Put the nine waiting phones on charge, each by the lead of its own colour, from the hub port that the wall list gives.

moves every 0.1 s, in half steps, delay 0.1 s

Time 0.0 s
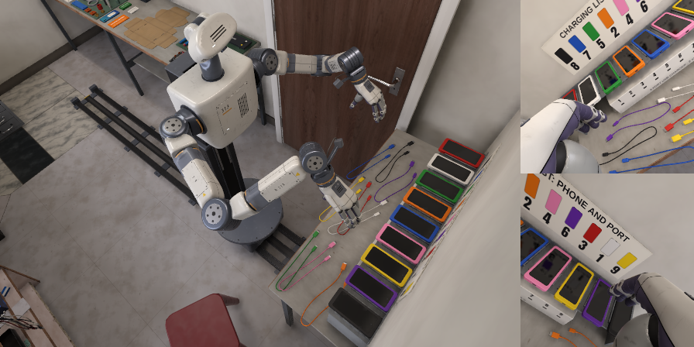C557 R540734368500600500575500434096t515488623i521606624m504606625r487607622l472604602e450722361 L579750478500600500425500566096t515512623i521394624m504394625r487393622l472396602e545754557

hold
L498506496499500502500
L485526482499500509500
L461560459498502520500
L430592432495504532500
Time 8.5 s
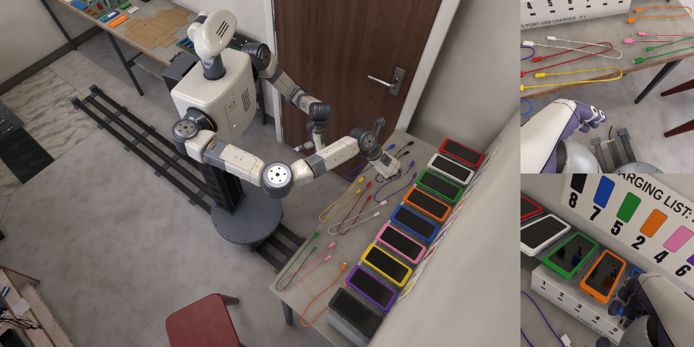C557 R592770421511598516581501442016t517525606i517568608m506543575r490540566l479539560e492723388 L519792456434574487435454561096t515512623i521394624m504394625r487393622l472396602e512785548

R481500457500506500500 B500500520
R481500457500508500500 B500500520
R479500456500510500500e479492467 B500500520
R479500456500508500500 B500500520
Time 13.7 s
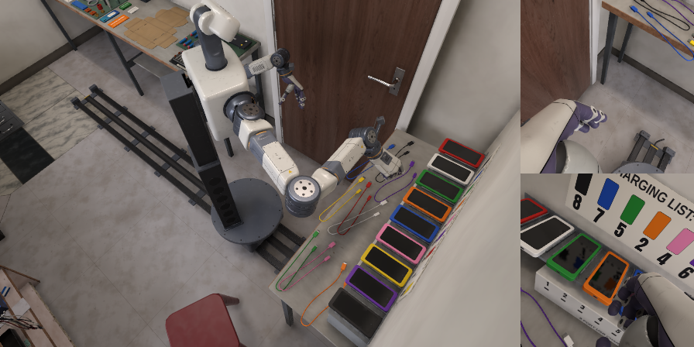C557 R593770422511598516582500443016t517525606i517568608m506543575r490540566l479539560e510713368 L509793539471574440413454485096t515512623i521394624m504394625r487393622l472396602e431785588

R480500451500508500500 B500500521
R480500454499508502500 B500500521
R480500454499508502500 B500500521
R481500457500508500500 B500500521
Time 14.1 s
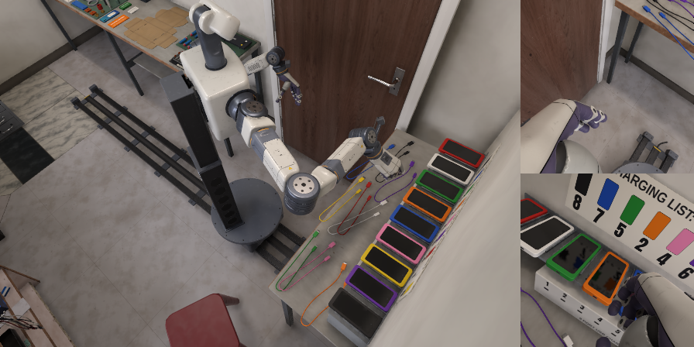C557 R593770422510598516582501443016t517525606i517568608m506543575r490540566l479539560e510710369 L505792543475574438414454479096t515512623i521394624m504394625r487393622l472396602e425785588

R481500457500508500500 B500500520
R481500457500508500500 B500500520
R481500457500508500500e463496484 B500500519
R483500458500508500500 B500500518
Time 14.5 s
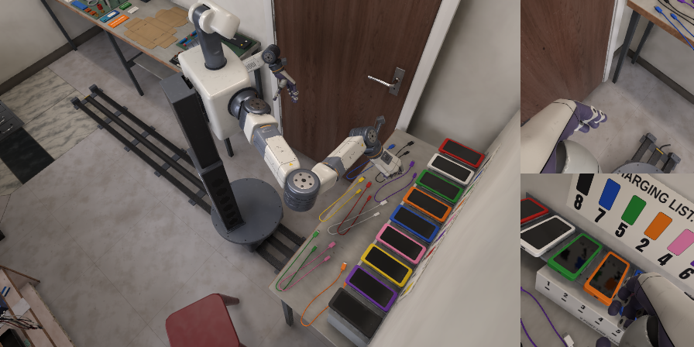C557 R593770423510598516582501443016t517525606i517568608m506543575r490540566l479539560e510707370 L502792548479574436415454474096t515512623i521394624m504394625r487393622l472396602e419785587

R483500461500508500500 B500500518
R484502463500508500500 B500500518
R484500463500506500500 B500500517
R484498463500506500500 B500500516
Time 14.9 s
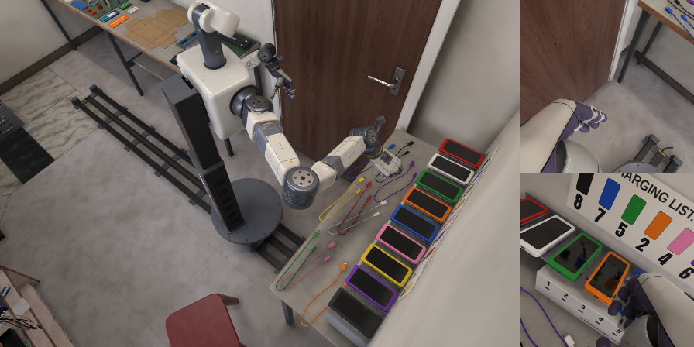C557 R593770423510598516582501443016t517525606i517568608m506543575r490540566l479539560e509706372 L498793551482574435417454470096t515512623i521394624m504394625r487393622l472396602e414785587

R484500463500506500500 B500500515
R485500466500506500500 B500500515
R487500467500506500500 B500500515
R487500470500506500500 B500500514
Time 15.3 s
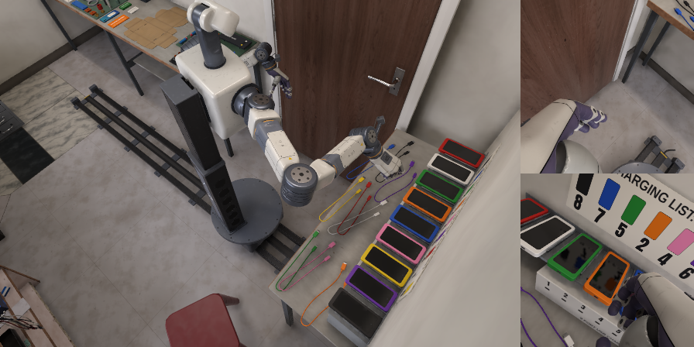C557 R593770423510598516582501443016t517525606i517568608m506543575r490540566l479539560e508704373 L495792554485574435418454466096t515512623i521394624m504394625r487393622l472396602e409785586

R487500470500506500500 B500500514
R488500472500504500500 B500500513
R490500473500504500500 B500500512
R490500473500504500500 B500500511
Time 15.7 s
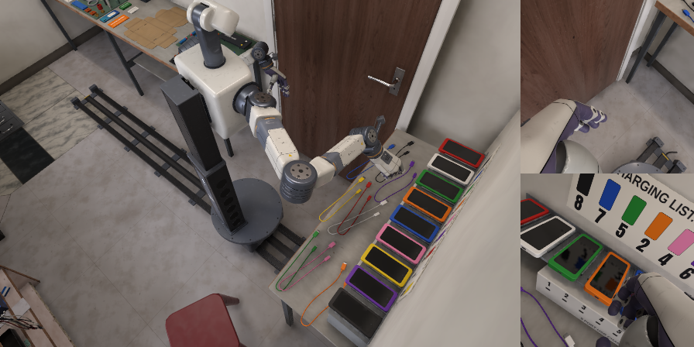C557 R593770423510598516582501443016t517525606i517568608m506543575r490540566l479539560e508702374 L493793557488574434420454462096t515512623i521394624m504394625r487393622l472396602e405785585

R489500475500506500500 B500500511
R490500478 B500500511
R491500479500504500500 B500500510
R491500479500504500500 B500500509
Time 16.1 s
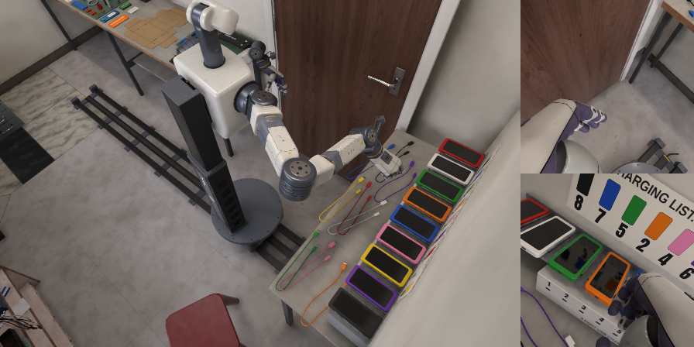C557 R593770423511598516582501443016t517525606i517568608m506543575r490540566l479539560e507701376 L490793559490574434421454460096t515512623i521394624m504394625r487393622l472396602e402785584

R492500482 B500500508
R493500484500502500500 B500500507
R495500485500502500500 B500500507
R495500485500504500500 B500500507
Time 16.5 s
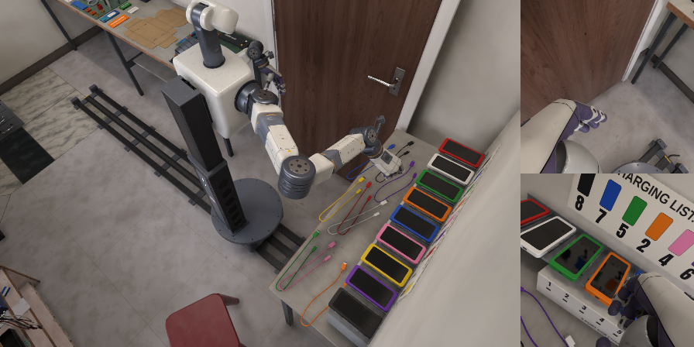C557 R593770423510598516583501444016t517525606i517568608m506543575r490540566l479539560e507700377 L489793560492574434422454458096t515512623i521394624m504394625r487393622l472396602e400785583

R495500488 B500500506
R494500490 B500500505
R496500491500502500500 B500500504
R496500491 B500500503
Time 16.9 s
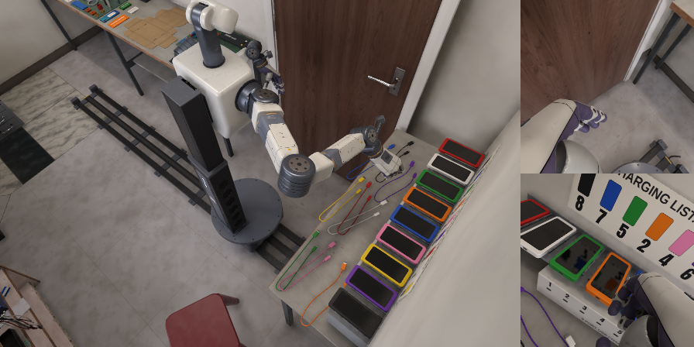C557 R593770424511598516583501444016t517525606i517568608m506543575r490540566l479539560e506699377 L487793561493574433423454457096t515512623i521394624m504394625r487393622l472396602e398785582

R498500492 B500500503
hold
R499500497 B500500502
R499500497
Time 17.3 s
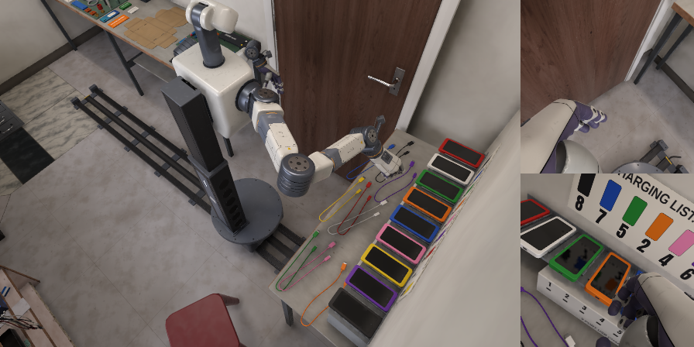C557 R593770423511598516583501444016t517525606i517568608m506543575r490540566l479539560e506699378 L487793562493574433423454456096t515512623i521394624m504394625r487393622l472396602e397785582

hold
hold
R526518524503498499500
R552536550505498496500
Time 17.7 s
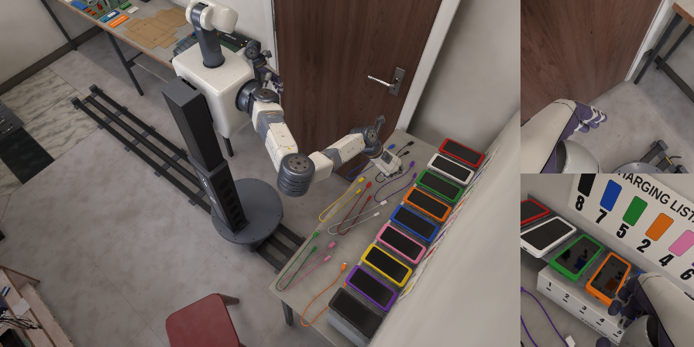C557 R594770424511598517583501444016t517525606i517568608m506543575r490540566l479539560e506699378 L486792562494574433423454456096t515512623i521394624m504394625r487393622l472396602e397785582

R569550565505498496500
R572552567505498496500
R570550568506496497500
R570548568507496495500
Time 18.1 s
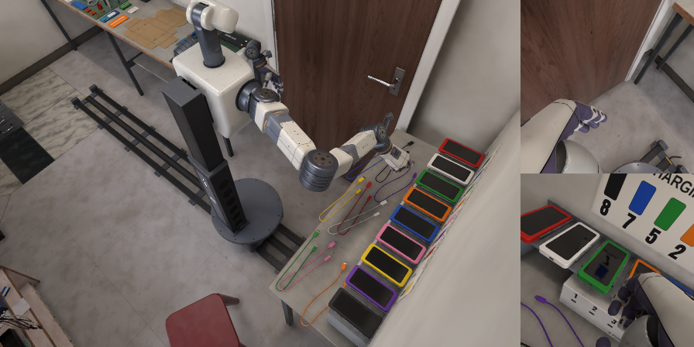C557 R608780437513597521584501445016t517525606i517568608m506543575r490540566l479539560e523704384 L487793562494574433423454456096t515512623i521394624m504394625r487393622l472396602e397785582

R568548567506498494500
R570550568506498494500
R571550569507498495500
R571550566507496495500
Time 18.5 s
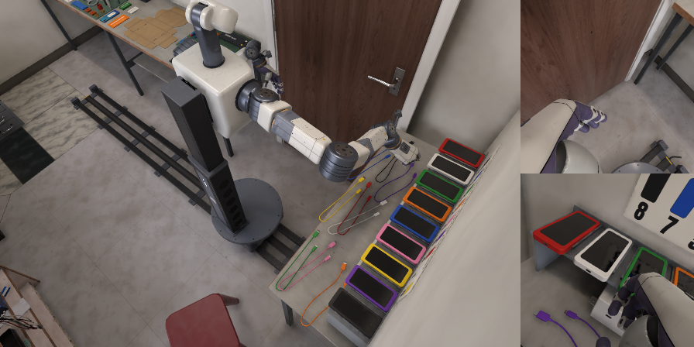C557 R622790451515595526585501447016t517525606i517568608m506543575r490540566l479539560e539710395 L486793562494574434423454456096t515512623i521394624m504394625r487393622l472396602e397785582

R565556563506496494500
R558564556506498494500
R543582541e545536567
R527594525
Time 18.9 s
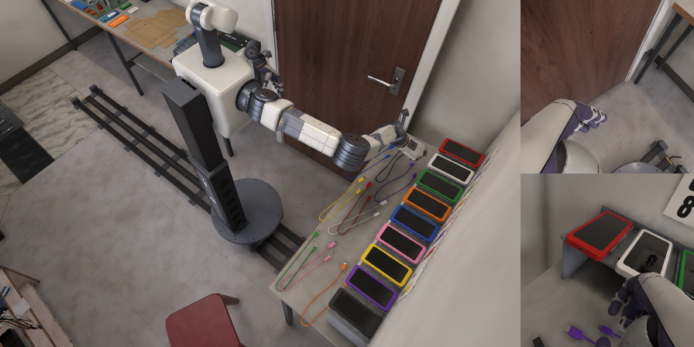C557 R635803464517594531586501449016t517525606i517568608m506543575r490540566l479539560e552718409 L486792562494574434423454456096t515512623i521394624m504394625r487393622l472396602e397785582

R511590509501500498500
R502576501
R499544497
R498514499
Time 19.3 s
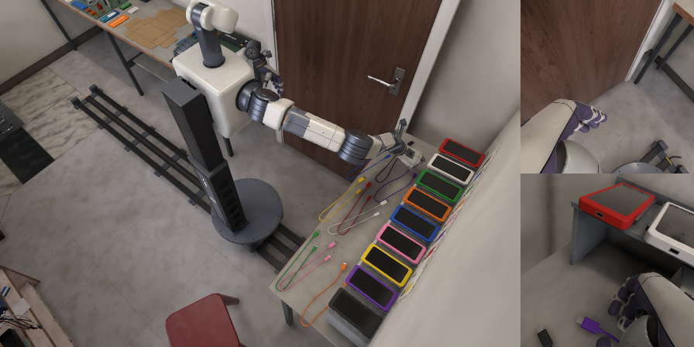C557 R638821467518593531586501449016t517525606i517568608m506543575r490540566l479539560e557726420 L487793562494574433423454456096t515512623i521394624m504394625r487393622l472396602e397785582

hold
hold
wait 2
R501500498
R502498497
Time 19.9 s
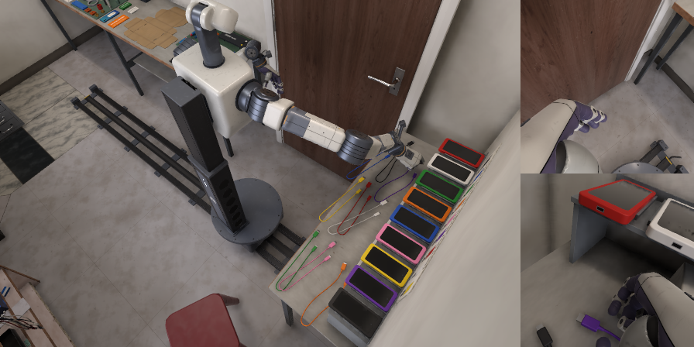C557 R637821466518593531586500449016t517525606i517568608m506543575r490540566l479539560e557727420 L486793562494574433423454456096t515512623i521394624m504394625r487393622l472396602e397785582

hold
hold
hold
R516526504500504500500
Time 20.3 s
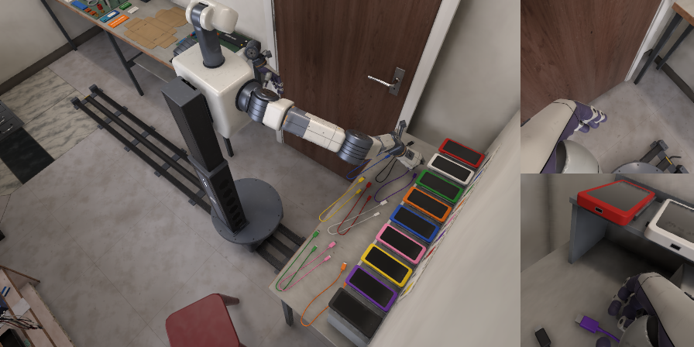C557 R638821466518593531586500449016t517525606i517568608m506543575r490540566l479539560e557727420 L486793562494574433423454456096t515512623i521394624m504394625r487393622l472396602e397785582

R528550507498508499500
R528558507
R519548504500504500500
R509536501
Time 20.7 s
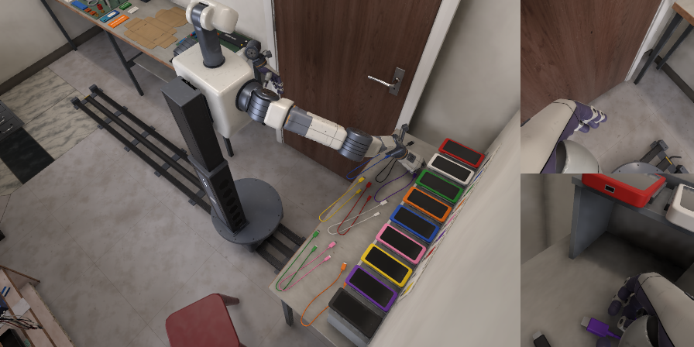C557 R643830467519594530584500446016t517525606i517568608m506543575r490540566l479539560e559733428 L487793562494574433423454456096t515512623i521394624m504394625r487393622l472396602e397785582

R500524500e504512521
R500512500
hold
hold
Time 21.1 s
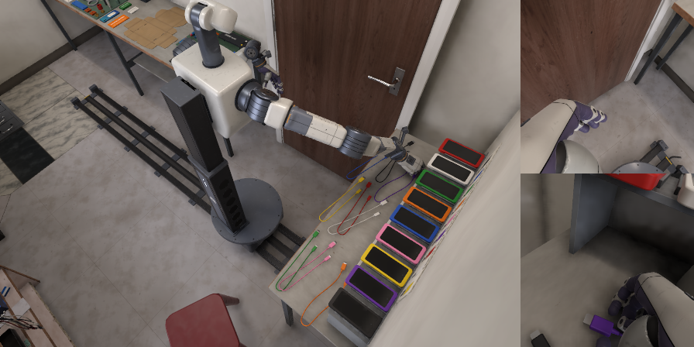C557 R643833467520593530584500445015t518526606i518568607m506543575r490540566l479539560e560736432 L486792562494574433423454456096t515512623i521394624m504394625r487393622l472396602e397785582

Ri499500500
Rt500504501i500495501
hold
hold
Rt500503500i501495500
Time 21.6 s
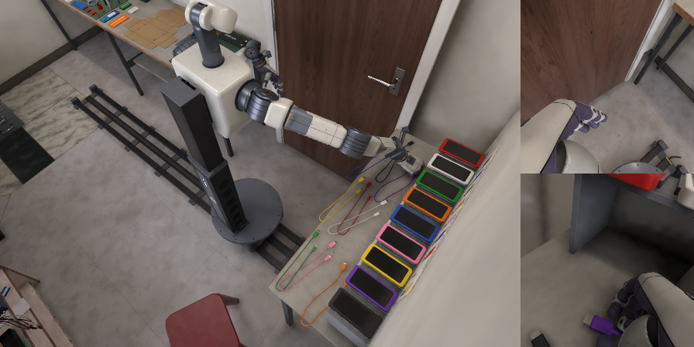C557 R643833467520593530584500445011t518528606i518565608m506543574r490540566l479539560e560736432 L486792562494574433423454456096t515512623i521394624m504394625r487393622l472396602e397785582

Ri501495500
Rt499503500i500495500
Rt499503500i500495500
Rt499504500i500495500
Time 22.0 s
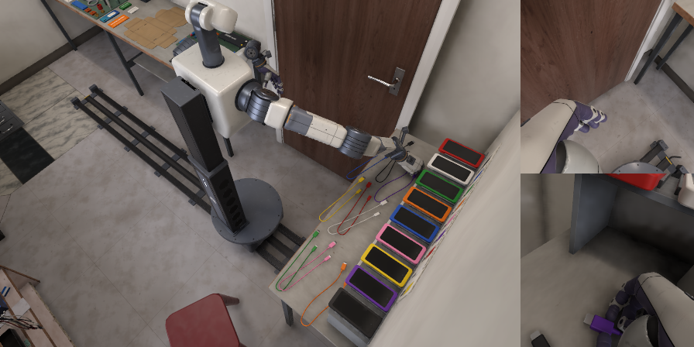C557 R643833467520593530584500445007t518530606i518560608m506543574r490540566l479539560e560736432 L486792562494574433423454456096t515512623i521394624m504394625r487393622l472396602e397785582

Rt499500500i500499500
Rt500503498i501497498m500500498r500500498l500500499
Rt500506497i501495496m500500497r500500497l501500497
Ri501493497m500500497
Ri501493497m500500497r500500497l501501497
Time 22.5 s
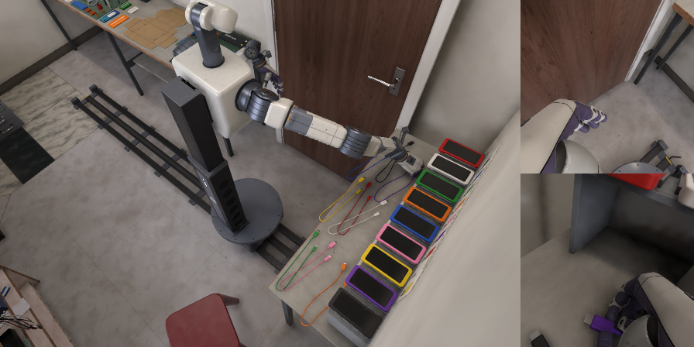C557 R643833467520593530584500445004t518532606i519559607m506543573r490540565l479539559e560736432 L486792562494574433423454456096t515512623i521394624m504394625r487393622l472396602e397785582

R498504499m500500497r500500497l501501497
R498498499m500500497r500500497
R500488500
R500476500t500503498i501493497m500500497r500500497l500500498
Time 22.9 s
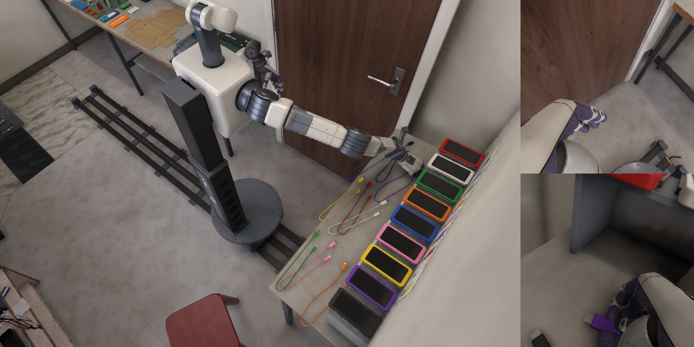C557 R643833467520593530584500446004t518533606i518560608m506543569r490540561l479540555e560736432 L486793562494574433423454456096t515512623i521394624m504394625r487393622l472396602e397785582

R500464500t500501499i501496498m500500497l500500498
R499460502t500500499m500500497r500501498
R500472500t499500499m500501498l500501499
R500490500r499502499
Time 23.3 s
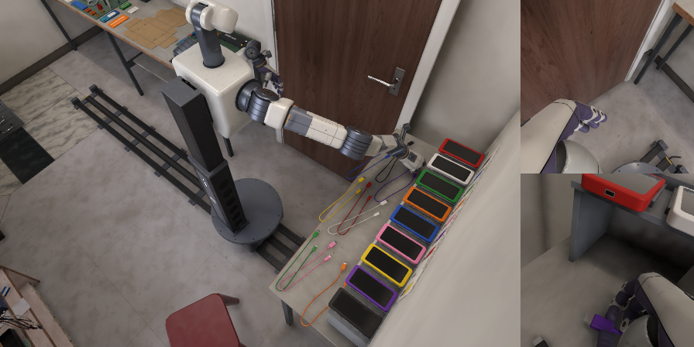C557 R643827467520593530584500445004t518532606i518560608m506543565r490540558l479540553e560732428 L486792562494574433423454456096t515512623i521394624m504394625r487393622l472396602e397785582

Rm500501500
hold
R501496503
R498480524
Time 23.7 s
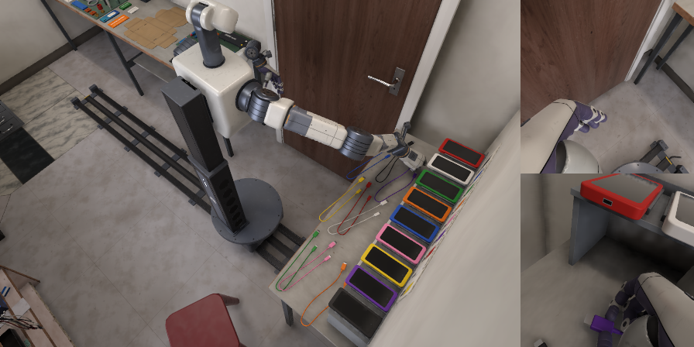C557 R643826467519593530584500446005t518532606i519559608m506544565r490542558l479541552e559731427 L487792562494574433423454456096t515512623i521394624m504394625r487393622l472396602e397785582

R496466551500498500500
R495472580
R498488600500498500500
R499500610500498500500e521514572
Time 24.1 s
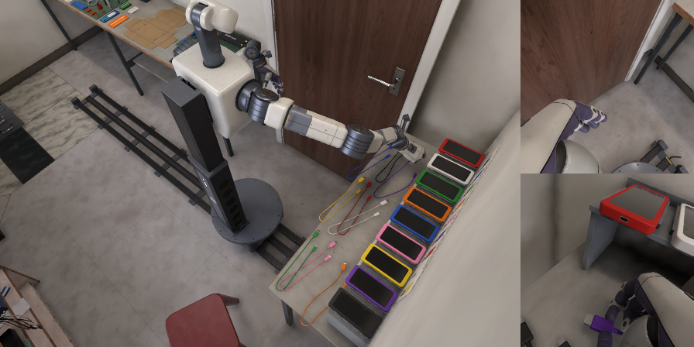C557 R642821476519593530584500446005t518532606i519559608m506544565r490542558l479541552e560730429 L486792562494574433423454456096t515512623i521394624m504394625r487393622l472396602e397785582

R501502607500498500500
R499506606500496500500
R498518596
R499540571
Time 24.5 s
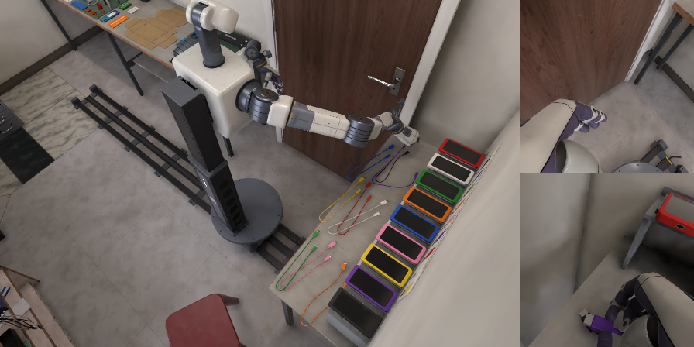C557 R642821498519593530585500448005t518532606i519559608m506544565r490542558l479541552e564733444 L487793562494574433423454456096t515512623i521394624m504394625r487393622l472396602e397785582

R499558538
R499558513
R501540503
R501520498
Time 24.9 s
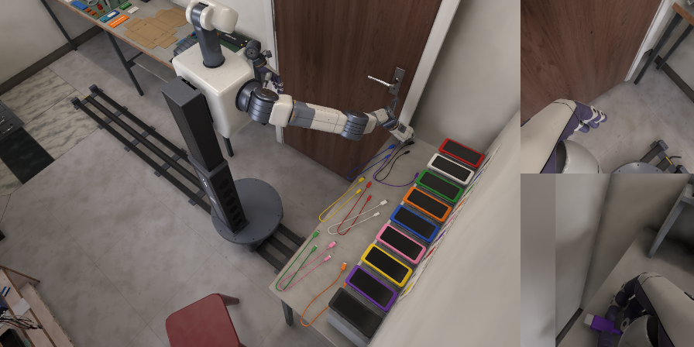C557 R642831509518594530586500448005t518532606i519559608m506544565r490542558l479541552e562742457 L487793562494574433423454456096t515512623i521394624m504394625r487393622l472396602e397785582

hold
Rt501501500
Ri500497499
hold
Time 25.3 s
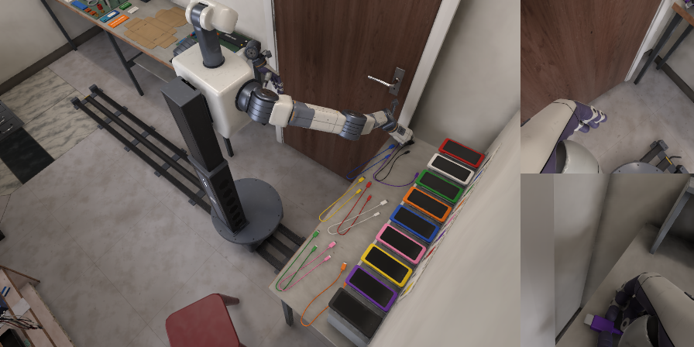C557 R642833509518593531586500448005t518532606i519559607m506544565r490542558l479541552e562743459 L486792562494574433423454456096t515512623i521394624m504394625r487393622l472396602e397785582

Rt500501499
Rt500500499i501499499
Rt499500500i501500500
Rt500498500i500502500
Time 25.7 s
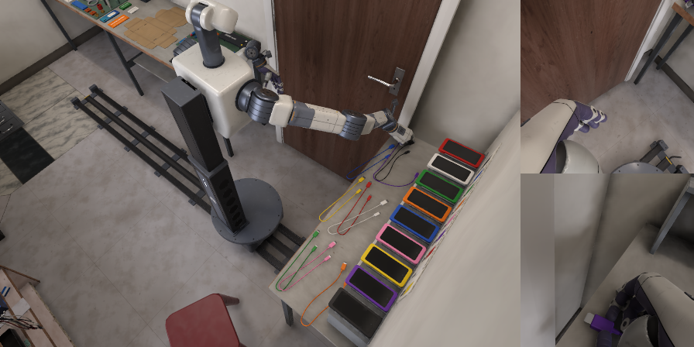C557 R642833509518593531586500448005t519532606i518559607m506544565r490542558l479541552e562743458 L486793562494574433423454456096t515512623i521394624m504394625r487393622l472396602e397785582

Rt500496500i499504500
Rt499492501i498509500m500500502r500500502l500500502
Rt498492501i498510500m500499505r500498503l500499502
Rt498493501i498508500m500500506r500499506l501497503
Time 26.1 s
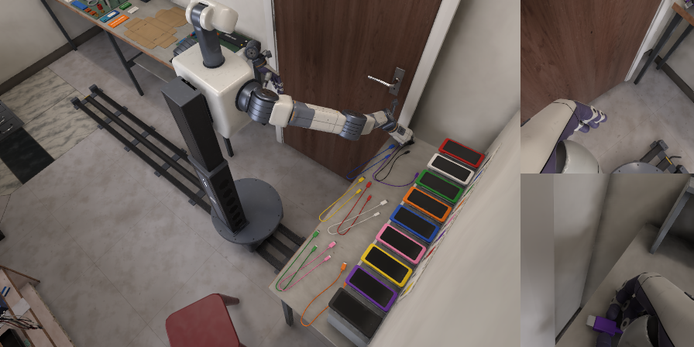C557 R642833509518593531586500448014t518527606i518566607m506544566r490542559l478541553e562743458 L486793562494574433423454456096t515512623i521394624m504394625r487393622l472396602e397785582

Ri499503500m500500506r500499505l501498503
Rt499498500i500501500m500500505r500500505l500500505
Rt500503500i501497500m500500502r500500502l500501503
Rt500507499i501494498m500500498r500501498l500501500
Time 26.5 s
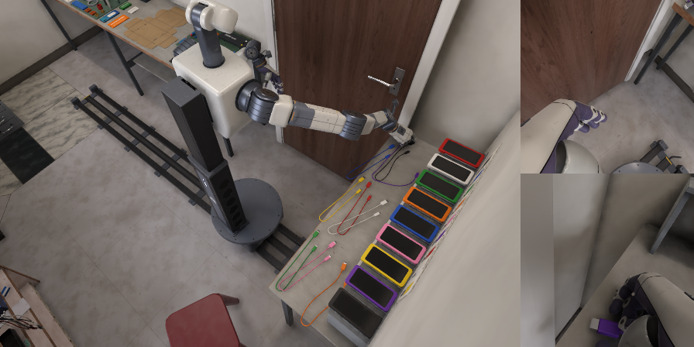C557 R642833509518593531586500448020t517522606i517571607m506544573r490540564l479539557e562743458 L486792562494574433423454456096t515512623i521394624m504394625r487393622l472396602e397785582

Rt500509498i501492497r500500497l501501497
R500496500i501494498m500500497r500500497
R499484502t499497500i499503502m500500502r500500502l500500502
R499470502t500495502m500500502r500500502l500500502e508474486
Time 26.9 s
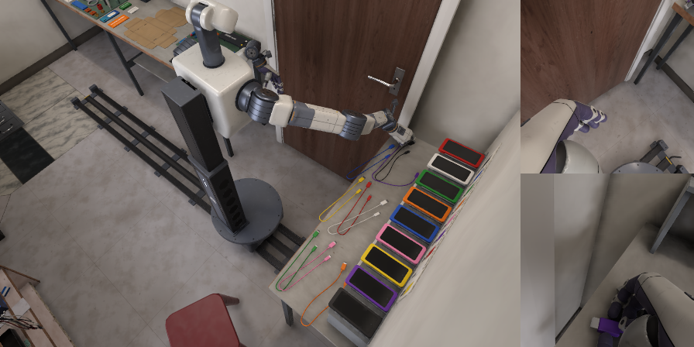C557 R642833509518593530586500448008t517531604i518563605m506544570r490540562l479540556e562742458 L487793562494574433423454456096t515512623i521394624m504394625r487393622l472396602e397785582

R497458501r500500502
R497448501m500500502r500500502l500500501
R497446501
R499458502
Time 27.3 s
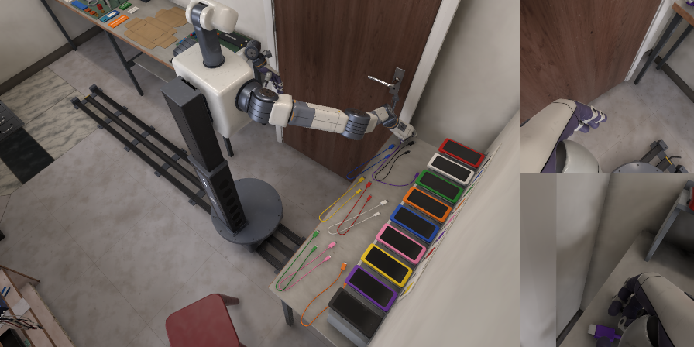C557 R641824509519593530586500448015t517526606i517568607m506544573r490540565l478540559e564736453 L486792562494574433423454456096t515512623i521394624m504394625r487393622l472396602e397785582

R499480502
Rl501499501
hold
hold
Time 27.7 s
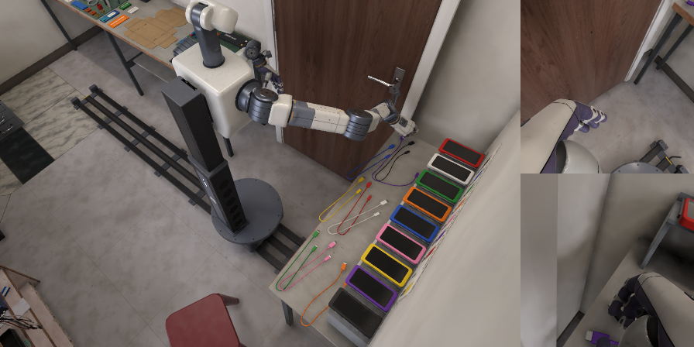C557 R641820509518593530586500448016t517526606i517568607m506544574r490540566l479539560e564735451 L486793562494574433423454456096t515512623i521394624m504394625r487393622l472396602e397785582

R500500500
hold
R500498500 L500504500
Re503502495 L500512500e500512500
Re503508490 L500522500e502522501
Re503514488 L500528500e502532501
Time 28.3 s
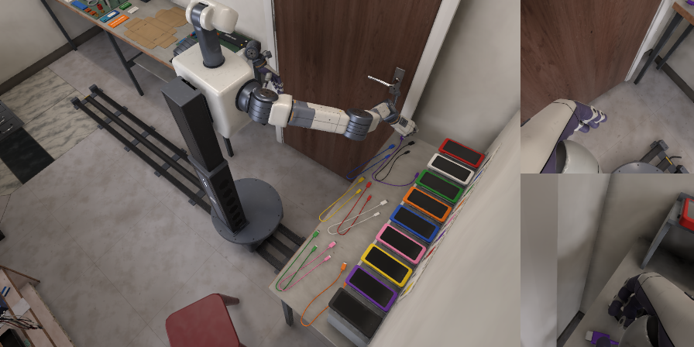C557 R641820509518593531586500448016t517526606i517568607m506544574r490540566l479539560e564735451 L486794562494574433423454456096t515512623i521394624m504394625r487393622l472396602e397785582

Re503514486 L500532500e502534501
Re503518486 L500536500e500538500
Re502520485 L500538500e500540500
Re502522485 L500538500e502540501
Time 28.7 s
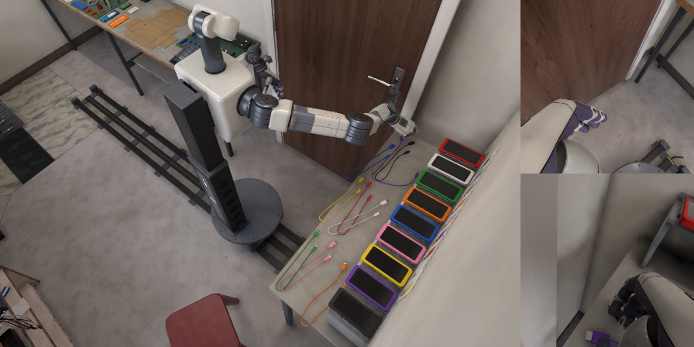C557 R641820509518593530586500448016t517526606i517568607m506544574r490540566l479539560e565738448 L486801562494574433423454456096t515512623i521394624m504394625r487393622l472396602e397793582

Re502522485 L500538500e500540500
Re502520489 L500534500e500536500
R502500501e501516491 L500528500e500528500
R500502500e501512494 L500522500e500522500
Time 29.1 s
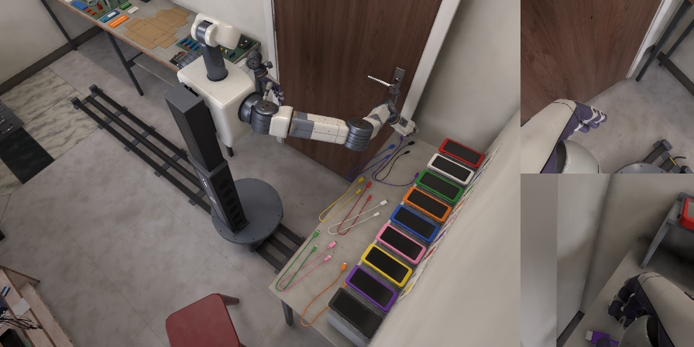C557 R641820509518593531586500448016t517526606i517568607m506544574r490540566l479539560e565742445 L486808562494574433423454456096t515512623i521394624m504394625r487393622l472396602e397801582

Re500508496 L500514500e500514500
hold
hold
R486470480500506500500t500502500i500498500
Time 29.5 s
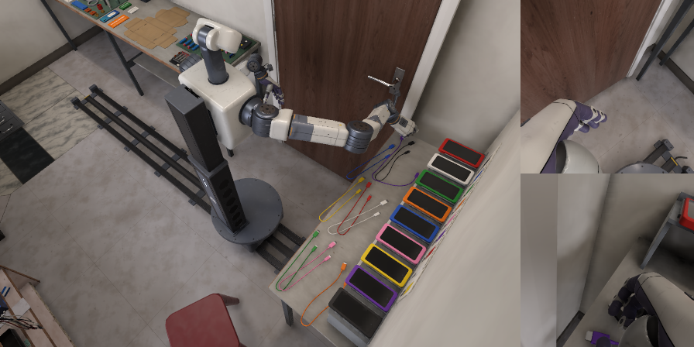C557 R641820509518593530586500448016t517526606i517568607m506544574r490540566l479539560e566744444 L486811562494574433423454456096t515512623i521394624m504394625r487393622l472396602e397804582

R468444456500512500500l500500499
R454446427501514498500t500501500i500500501l500501500
R448472410501514498500t500503499i500497499m500500499r500500499l500500499
R447492400500514500500t500499500i500499500m500500501r500499500l500500501
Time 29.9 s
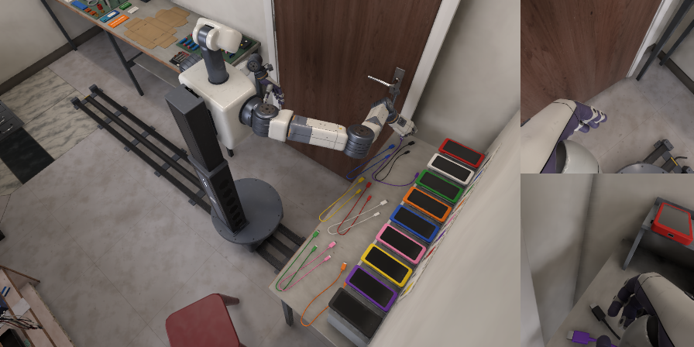C557 R635812501521593529582500443013t517527606i517567608m506544574r490540566l479539559e564740434 L486811562494574433423454456096t515512623i521394624m504394625r487393622l472396602e397804582

R447500400500514500500t500500501r500499500
R445502399500514500500t500499500m500500501r500500501
R445500399500514500500
R445500399502514501500l500500499
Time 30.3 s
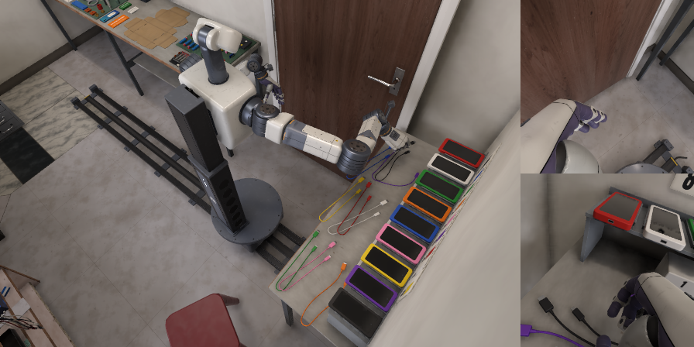C557 R624811480525593527576499435013t517527607i517566608m506544575r490540566l479539560e556737415 L487811562494574433423454456096t515512623i521394624m504394625r487393622l472396602e397804582

R447500400502514501500
R446502402499514502500
R446502402499514502500
R447502400500514500500e434476439 Le500500500
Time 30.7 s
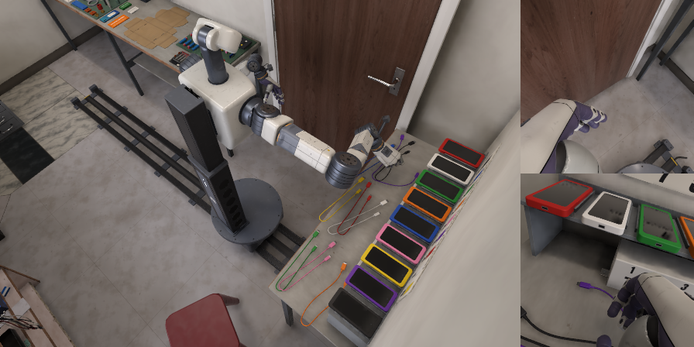C557 R613810459527593525569500427013t517527606i517566608m506544575r490540567l478539559e544732400 L486811562494574433423454456096t515512623i521394624m504394625r487393622l472396602e397804582

R447500400500512500500
R445500399500514500500
R445502399500514500500
R445500399500514500500
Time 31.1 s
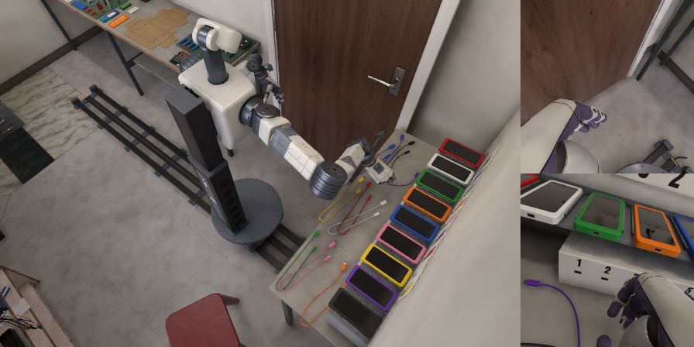C557 R602810438530593522561500421013t517527606i517566608m506544575r490540567l478539559e530727388 L486811562494574433423454456096t515512623i521394624m504394625r487393622l472396602e397804582

R445502399500514500500
R447508400500514500500e422474467
R452520408500512500500
R468540440500508500500
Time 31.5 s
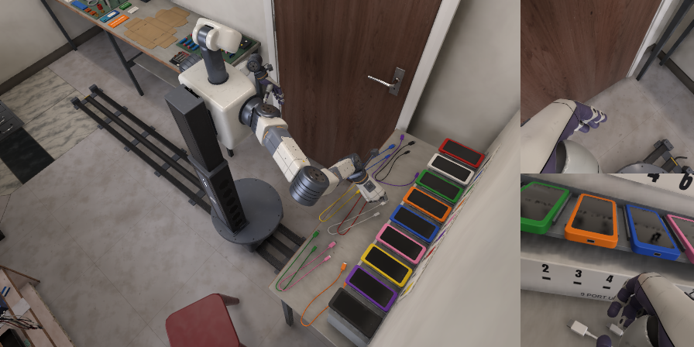C557 R591811417532593519553499415013t517527606i517566608m506544575r490540567l478539559e514720380 L486811562494574433423454456096t515512623i521394624m504394625r487393622l472396602e397804582

R483558469500504500500
R497544494
hold
R500500500
